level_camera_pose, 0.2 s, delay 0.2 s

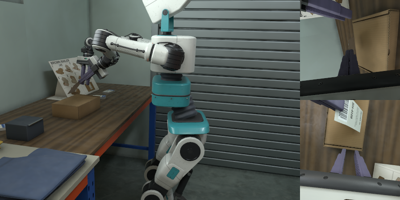R -404 332 1673, -9 96 -26, -95 0 31, 28. L -394 295 1547, -75 61 24, 59 79 -19, 0. Base. Camera 483, 1 25 97, 100 -3 0
R399583668491596474405500531028 L401574637425561524559579481000 B500500500

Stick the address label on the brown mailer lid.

R398583667491596474405500531028 L402579637423559525556581482000
